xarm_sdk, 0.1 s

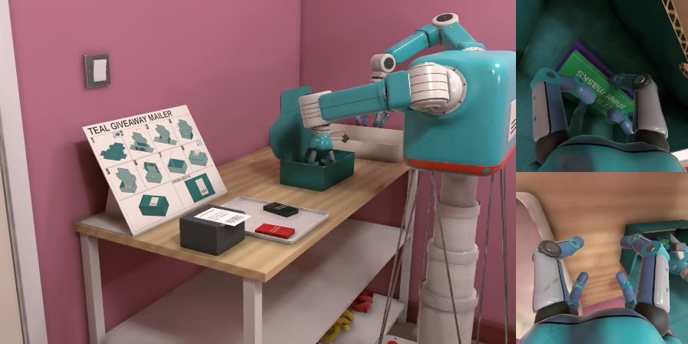R 372 -258 163, 6 27 -96, 73 65 23, 70, tips 0 -41 123, 41 0 123, 0 42 123, -41 0 123. L 458 -21 32, 1 1 -100, -100 3 -1, 50, tips 0 21 120, 19 0 91, 0 -42 128, -20 0 91. Base. Camera -304 1642 535, 50 -82 -27, -86 -52 0
right.set_servo_cartesian([372.2, -258.2, 162.7, 166.6, -8.7, 133.9])
right.set_gripper_position(470)
right.move_thumb(0.0, -41.3, 123.0)
right.move_index(41.3, 0.0, 122.8)
right.move_middle(0.0, 41.8, 123.2)
right.move_ring(-40.9, 0.0, 122.7)
left.set_servo_cartesian([457.6, -21.2, 31.9, -179.4, 0.6, -91.9])
left.set_gripper_position(337)
left.move_thumb(0.0, 21.0, 120.2)
left.move_index(19.4, 0.0, 91.4)
left.move_middle(0.0, -42.3, 127.9)
left.move_ring(-19.5, 0.0, 90.8)
base.move(0.0, 0.0, 0.0)

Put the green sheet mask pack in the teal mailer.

right.set_servo_cartesian([372.5, -258.2, 162.6, 166.7, -8.7, 133.9])
right.set_gripper_position(473)
right.move_thumb(0.0, -41.2, 123.1)
right.move_index(41.6, 0.0, 122.8)
right.move_middle(0.0, 42.1, 122.7)
right.move_ring(-41.2, 0.0, 122.8)
left.set_servo_cartesian([457.8, -20.7, 30.2, -179.6, 0.6, -91.9])
left.set_gripper_position(524)
left.move_thumb(0.0, 44.6, 121.3)
left.move_index(19.5, 0.0, 91.3)
left.move_middle(0.0, -50.1, 124.8)
left.move_ring(-19.6, 0.0, 90.8)
